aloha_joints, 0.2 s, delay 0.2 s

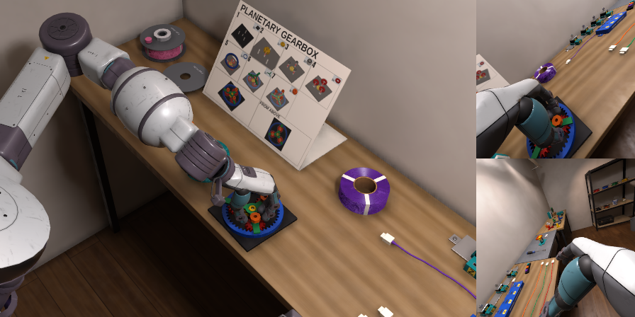R joints 21 104 34 138 -127 90 -27, 646 -412 274, 77 14 -62, 16 -99 -2, 119, tips 21 -14 152, 30 130 154, 6 130 155. L joints 145 52 -108 126 62 -70 79, 692 142 57, 0 -1 -100, -100 3 0, 31, tips 21 -32 153, 34 -84 154, 9 -83 154. Torso joints 291. Base. Camera 318 -625 1143, 27 63 -72, 92 -39 0
[2.526, 0.915, -1.883, 2.195, 1.074, -1.224, 1.377, 0.26, 0.021, -0.032, 0.153, 0.034, -0.084, 0.154, 0.009, -0.083, 0.154, 0.362, 1.819, 0.586, 2.413, -2.214, 1.563, -0.466, 1.00, 0.021, -0.014, 0.152, 0.030, 0.130, 0.154, 0.006, 0.130, 0.155, 0.291, 0.000, 0.000, 0.000]

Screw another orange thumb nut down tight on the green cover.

[2.504, 0.681, -1.861, 2.096, 1.214, -1.758, 2.206, 0.26, 0.021, -0.032, 0.153, 0.034, -0.083, 0.154, 0.009, -0.083, 0.154, 0.361, 1.818, 0.585, 2.414, -2.216, 1.562, -0.465, 1.00, 0.021, -0.014, 0.152, 0.030, 0.130, 0.154, 0.006, 0.130, 0.155, 0.292, 0.000, 0.000, 0.000]
